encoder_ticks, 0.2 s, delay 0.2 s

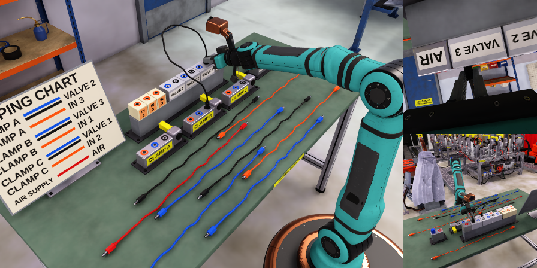R joints 11 1 111 78 14 -84, 832 -97 155, 91 7 -41, -7 100 0, 14. Base. Camera -70 816 908, 53 -51 -67, -70 -72 0
2174,2054,3316,2935,2210,1092,14,0,0,2048

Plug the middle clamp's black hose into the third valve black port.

2174,2053,3316,2929,2211,1099,28,0,0,2048
